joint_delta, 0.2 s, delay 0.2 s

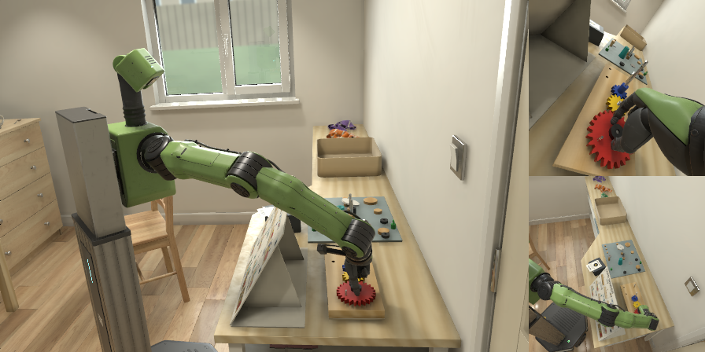R joints -55 101 49 64 68, 355 -630 64, 0 0 -100, 77 64 0, 12, tips 7 28 125, 23 66 126, 7 44 72, -10 41 64. Torso joints 621. Base. Camera -389 -1362 737, 52 79 -32, 82 -57 -6

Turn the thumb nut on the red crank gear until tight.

R500500500499501497t490503500i509498500m500500500r500500500 B500500500
